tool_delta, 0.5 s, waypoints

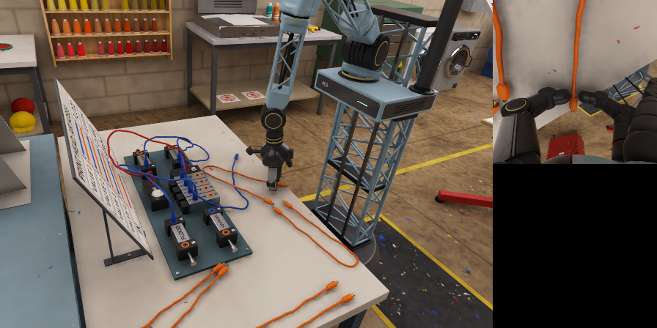R 172 741 1033, 16 99 0, 27 -4 96, 12, tips 0 -20 157, 30 125 157, 0 16 159, -30 123 158. Base. Camera 746, 4 54 84, 100 -8 0

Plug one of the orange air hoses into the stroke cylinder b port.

R500500500500500500492t500505501i500500500m500497502r500501499 B500500500
